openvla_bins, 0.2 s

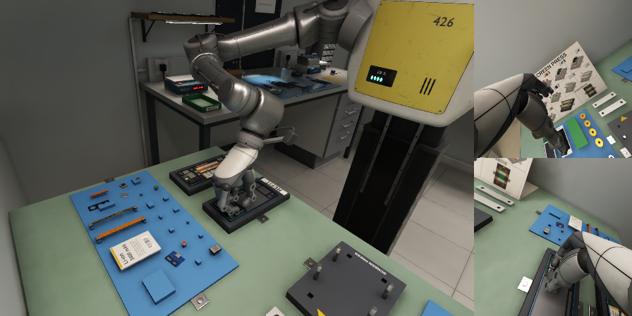R 6 118 606, 13 88 46, -79 37 -49, 3, tips 17 35 122, 19 62 121, 7 47 80, -11 43 71. L 245 65 159, -7 86 50, 75 -28 59, 104, tips 9 10 133, 25 -112 135, 7 -113 135, -11 -113 131. Base. Camera 1229, 7 -86 -50

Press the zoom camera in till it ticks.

130 122 125 128 128 128 18 128 128 128 128 130 128 128 128 128 128 128 128 128 128 128 128 128 128 255 128 128 128 128 128 128 128 128 128 128 128 128 128 128 128
